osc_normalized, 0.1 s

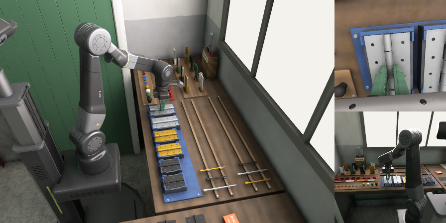R 423 187 44, -4 1 -100, 0 -100 -1, 11. Base. Camera 279 -835 881, 13 76 -64, 98 -18 -2

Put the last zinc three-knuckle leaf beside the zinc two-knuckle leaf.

[0.003, 0.002, 0.002, -0.006, -0.011, 0.000, 0.99, 0.000, 0.000, 0.000]
